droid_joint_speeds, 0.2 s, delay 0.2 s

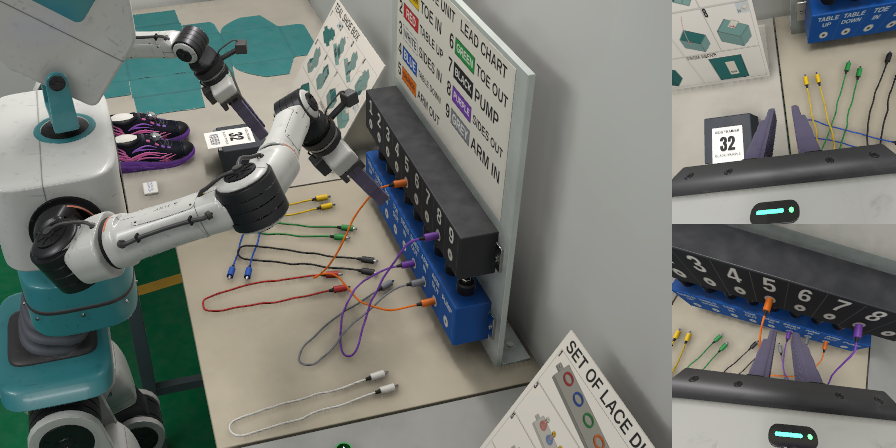R joints 114 23 -105 95 -101 68 -111, 600 -58 1088, 58 7 -81, 12 -99 0, 26. L joints 57 83 -47 126 73 -78 41, 464 360 1021, 50 -1 -86, -2 -100 0, 27. Torso joints 381. Base. Camera 144 -1413 2047, 22 78 -58, 96 -28 -2

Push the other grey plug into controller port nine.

[-0.44, -0.09, -0.20, -0.37, 0.24, -0.34, -0.82, 0.80, -0.01, 0.00, 0.00, 0.00, 0.00, 0.01, 0.00, 0.79, 0.002, 0.000, 0.000, 0.00]
